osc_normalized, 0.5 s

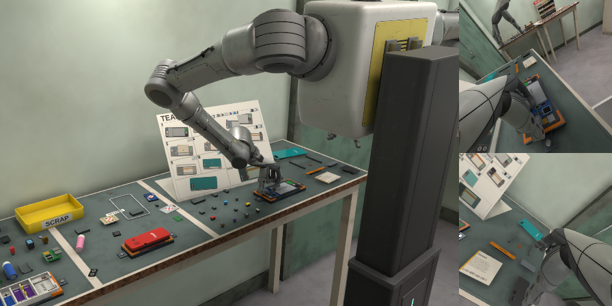R 370 -467 131, 0 0 -100, 100 -3 0, 104, tips 9 -10 133, 25 112 135, 7 113 135, -11 113 131. L 403 -109 17, -13 -1 -99, 2 100 -1, 12, tips 17 -31 122, 18 -71 123, 7 -47 75, -11 -45 66. Base. Camera -518 901 697, 69 -62 -37, -66 -75 2

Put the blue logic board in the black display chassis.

[0.000, 0.000, 0.000, 0.000, 0.000, 0.000, -1.00, 0.000, 0.000, 0.000, 0.000, 0.000, 0.000, 0.000, 0.000, 0.000, 0.000, 0.000, 0.000, 0.003, -0.003, 0.008, 0.000, 0.000, 0.000, 0.65, -0.007, 0.027, 0.003, -0.006, -0.020, 0.004, 0.000, 0.000, 0.000, 0.000, 0.000, 0.000, 0.000, 0.000, 0.000]
